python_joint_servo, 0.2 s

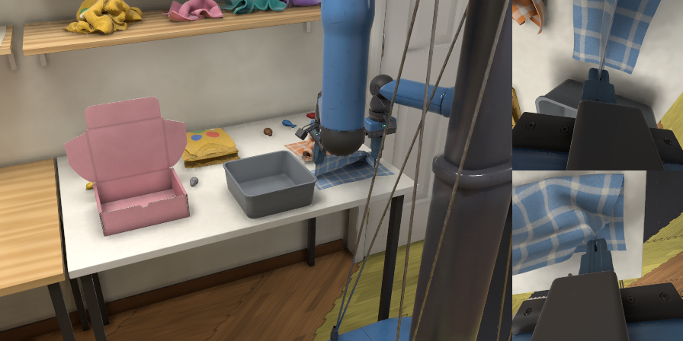R joints -20 -4 92 0 -88 20, 385 -106 843, 0 0 -100, 0 -100 0, 2. L joints -25 -12 102 -7 -75 -64, 395 98 865, 28 0 -96, -96 0 -28, 2. Torso joints 817. Base. Camera -831 763 1584, 82 -31 -48, -37 -93 -3
right.servo_j([-0.346, -0.076, 1.604, -0.001, -1.533, 0.349])
right.gripper.move(0.002)
left.servo_j([-0.438, -0.211, 1.772, -0.127, -1.302, -1.117])
left.gripper.move(0.002)
torso.move(0.817)
base.move(0.000, 0.000, 0.000)

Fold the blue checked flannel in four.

right.servo_j([-0.350, -0.088, 1.587, -0.001, -1.504, 0.354])
right.gripper.move(0.001)
left.servo_j([-0.458, -0.244, 1.753, -0.143, -1.226, -1.085])
left.gripper.move(0.000)
